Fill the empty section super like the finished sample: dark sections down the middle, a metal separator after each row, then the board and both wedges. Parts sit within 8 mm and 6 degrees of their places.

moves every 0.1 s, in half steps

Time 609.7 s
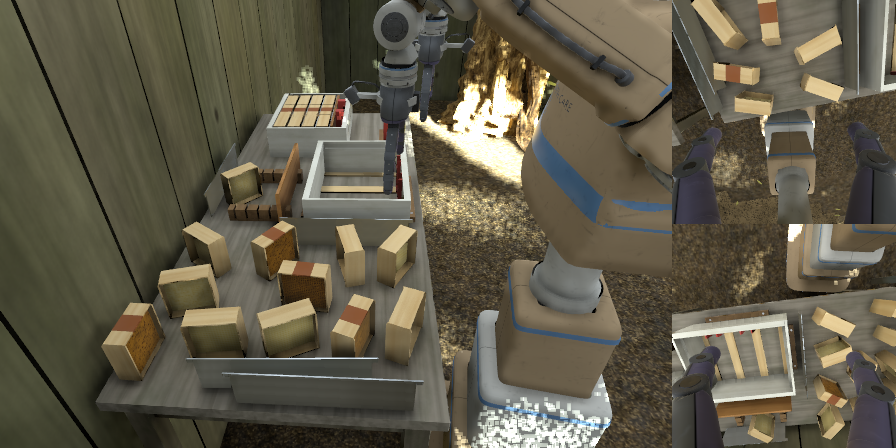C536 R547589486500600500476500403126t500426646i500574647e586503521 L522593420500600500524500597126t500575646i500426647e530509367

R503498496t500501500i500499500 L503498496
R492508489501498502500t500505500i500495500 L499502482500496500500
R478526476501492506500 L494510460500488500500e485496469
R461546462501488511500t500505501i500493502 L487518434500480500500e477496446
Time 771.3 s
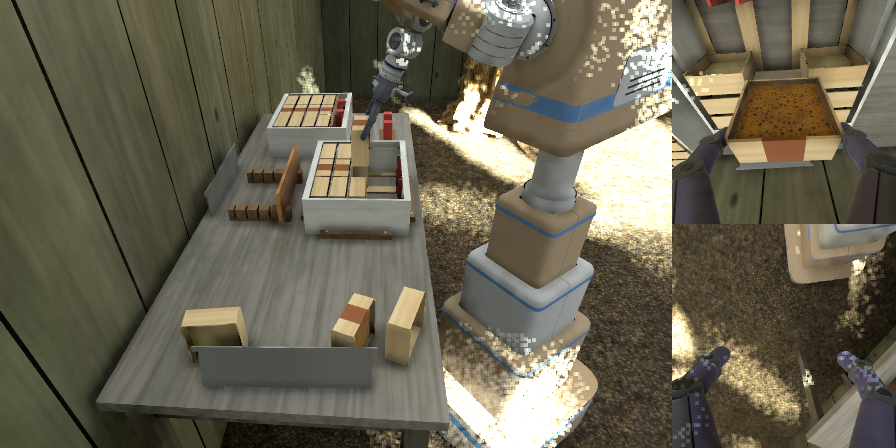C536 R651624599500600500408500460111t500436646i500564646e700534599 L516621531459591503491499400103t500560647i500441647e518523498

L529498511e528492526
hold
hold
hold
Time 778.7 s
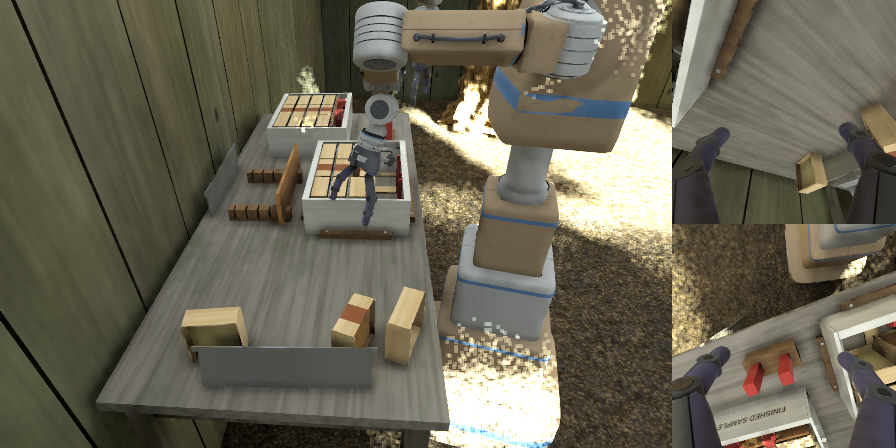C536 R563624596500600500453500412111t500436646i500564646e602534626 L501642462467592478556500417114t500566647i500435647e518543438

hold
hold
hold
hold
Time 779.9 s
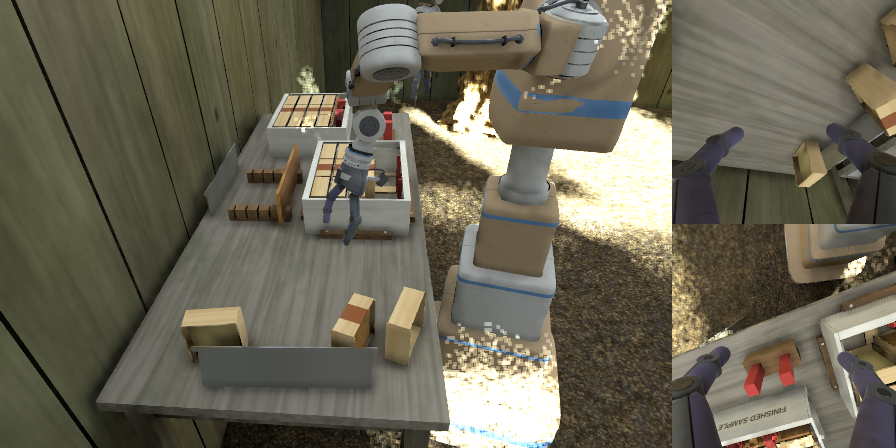C536 R563624596500600500453500412111t500436646i500564646e602534626 L493642438469592477541491409083t500552646i500452646e519541415

L466496409492518493500t500493500i500513500e524516414
L466496405492518493500t500492500i500512500e525518420
L467496406493518495500t500492500i500512500e529516427
L468498408493520495500t500492500i500512500e530512438
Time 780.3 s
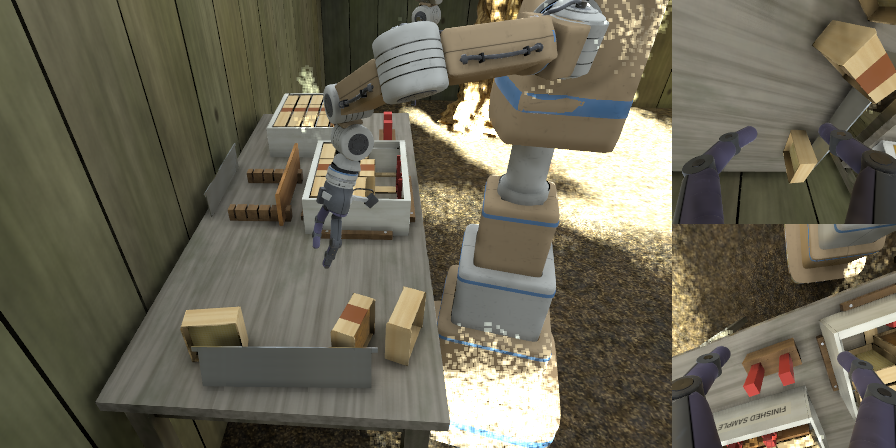C536 R563624596500600500453500412111t500436646i500564646e602534626 L485641418471593476528484405061t500543646i500466647e525544397

L468498408490520494500t500490500i500512500e527516449
L467496406490518494500t500488500i500510500
L468496408492518493500t500488500i500505500
L469496410493520495500t500488500i500504500
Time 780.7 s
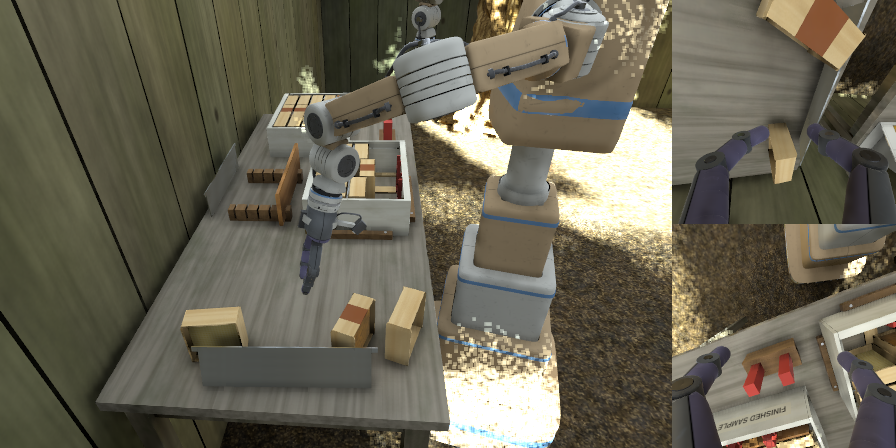C536 R563624596500600500453500412111t500436646i500564646e602534626 L478642398473593474514477404036t500530646i500478647e531546387

L467496411491520496500t500498499i500504499
L468500413491518496500t500495498i500511497
Re497500499 L470508416492516493500t500498499i500502499e500522500
L482526442494512497500t500492499i500507498e495536507
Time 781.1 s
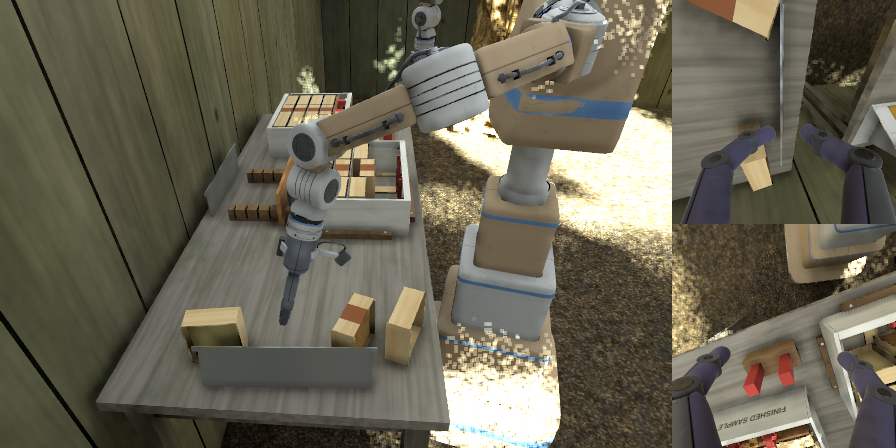C536 R563624596500600500453500412111t500436646i500564646e602534626 L470643379473592473500472404022t500523645i500485645e533548385

L494540472496508500500t500498502i500495502
L499528489t500500501i500500501
L502508499t500501501i500494502
hold
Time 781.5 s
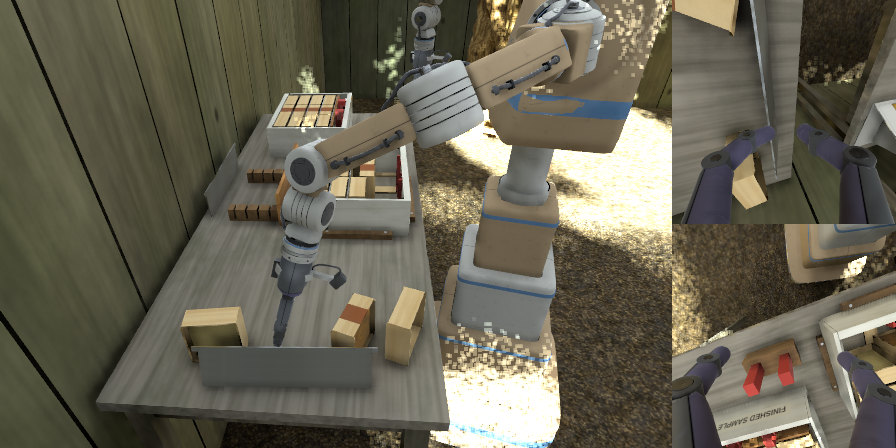C536 R563624596500600500453500412111t500436646i500564646e602534626 L469649375473592472497470405022t500521646i500483646e533553386

hold
hold
hold
L502494504
L503494505
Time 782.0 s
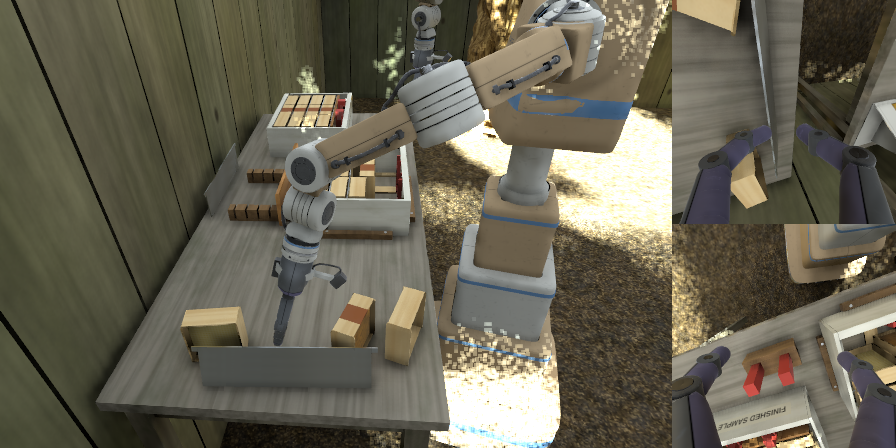C536 R563624596500600500453500412111t500436646i500564646e602534626 L469649375473592472497470405025t500521646i500479647e533553386

hold
hold
hold
L502516508
L500538513499500498500
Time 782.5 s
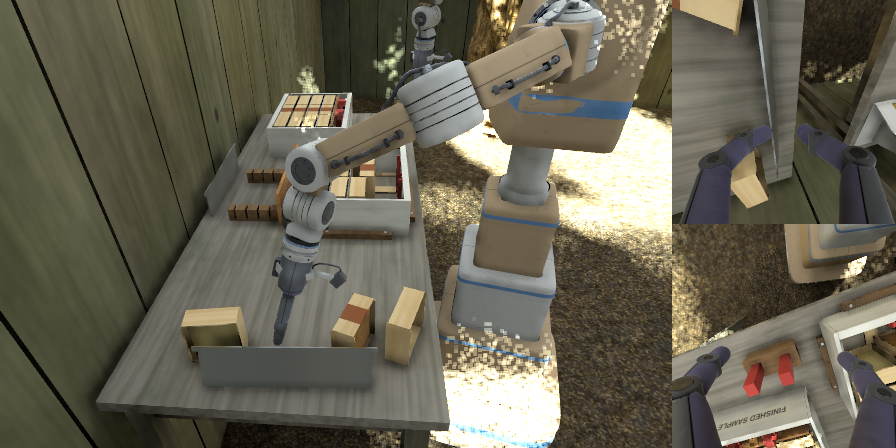C536 R563624596500600500453500412111t500436646i500564646e602534626 L469649375472592472497470405025t500521646i500479647e532553386

L500548509
L500546504
L503538496
L503532494
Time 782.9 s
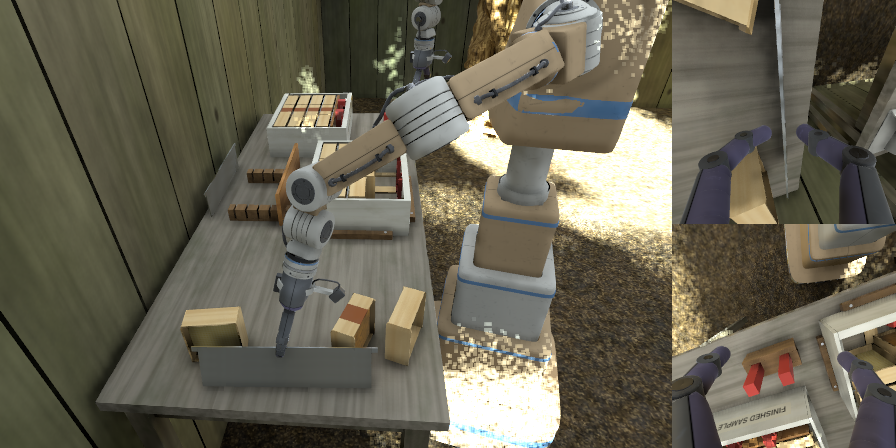C536 R563624596500600500453500412111t500436646i500564646e602534626 L468661377474592471496470405025t500521646i500479647e530561392

L504516495
hold
L503496501
Lt500495500i500505500
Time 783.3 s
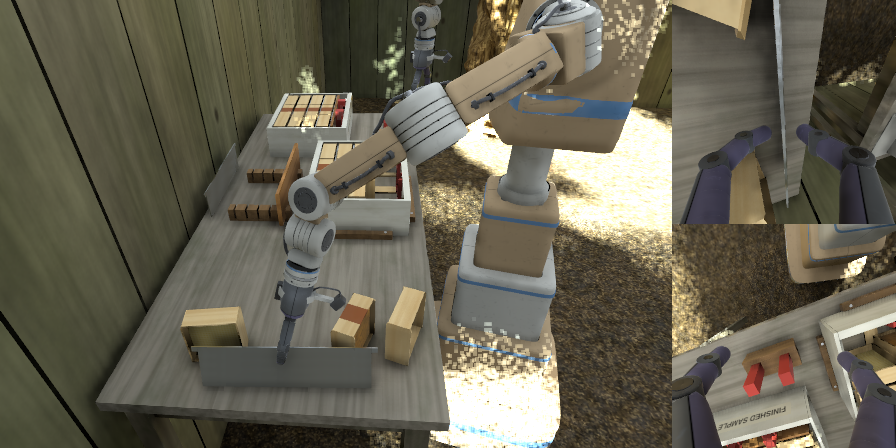C536 R563624596500600500453500412111t500436646i500564646e602534626 L469663376473592472496470405025t500521646i500479647e530563393

L503496501
Lt500495500i500505500
Lt500495500i500505500
Lt500495500i500505500
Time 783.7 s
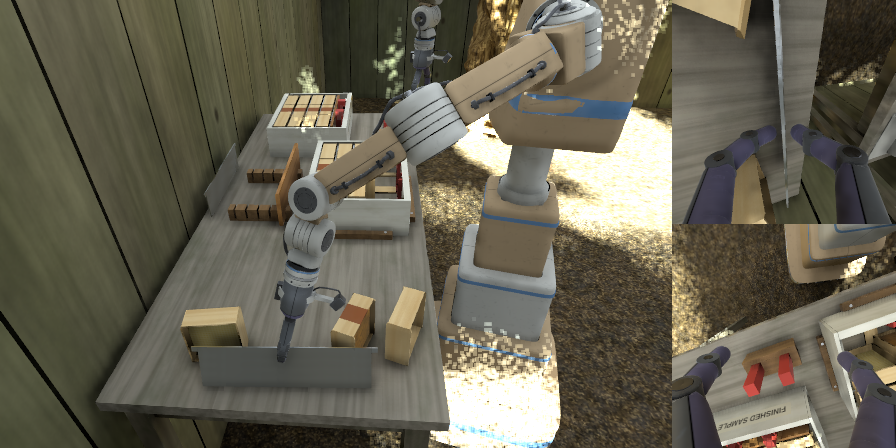C536 R563624596500600500453500412111t500436646i500564646e602534626 L469663376473592472496470405012t500514646i500485647e530563393

Lt500495500i500505500
Lt500495500i500506500
Lt500495500i500506500
Lt500495500i500506500
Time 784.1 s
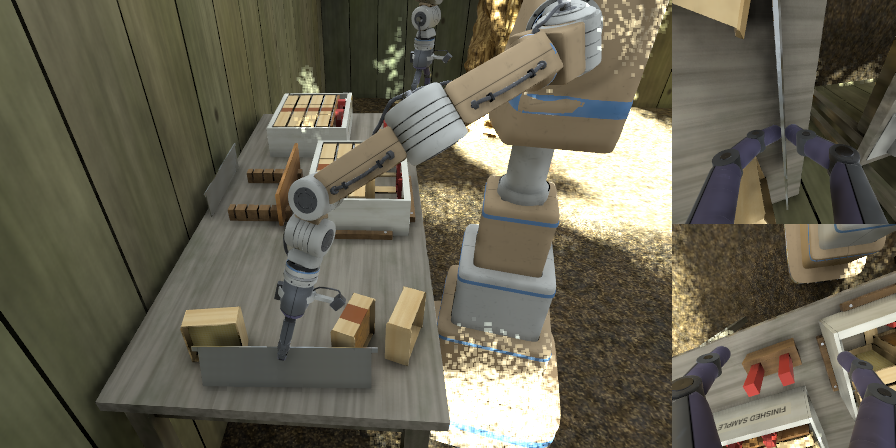C536 R563624596500600500453500412111t500436646i500564646e602534626 L469663376473592472496470405001t500508646i500491647e530563393

Lt500499500i500502499
Lt500494497i500511495
Lt500489493i500519489
L503492501t500485491i500524486
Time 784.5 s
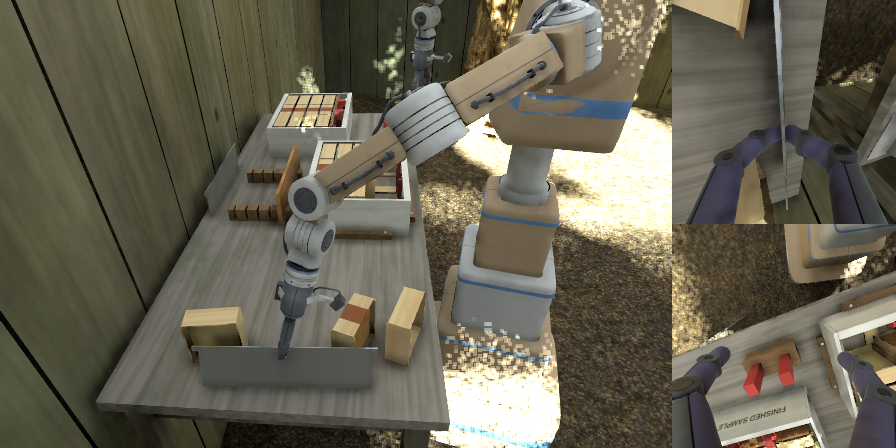C536 R563624596500600500453500412111t500436646i500564646e602534626 L469663376473592472496470405000t500507645i500493646e530563393

L503468496t500486492i500522487
L502438492t500485493i500522488
L503410494
L504394498
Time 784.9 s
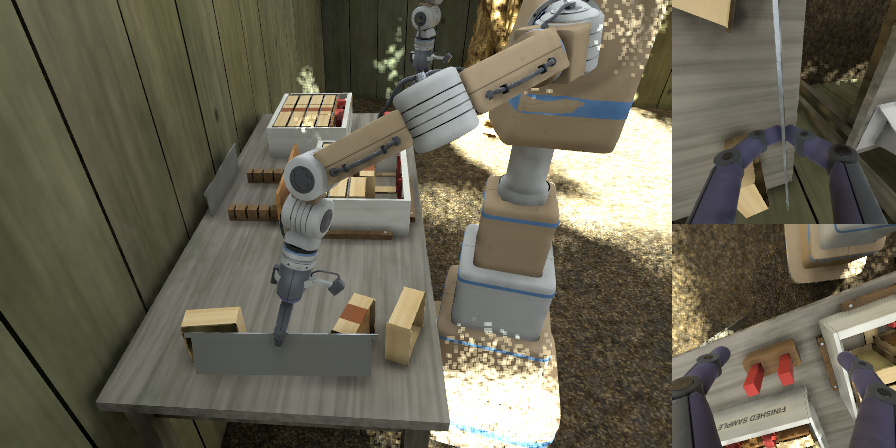C536 R563624596500600500453500412111t500436646i500564646e602534626 L468649374473592472496470405000t500507645i500493646e532555387

L503384501
Re497500499 L503384505e509442484
L511394524501506497500
L519414547503512496500
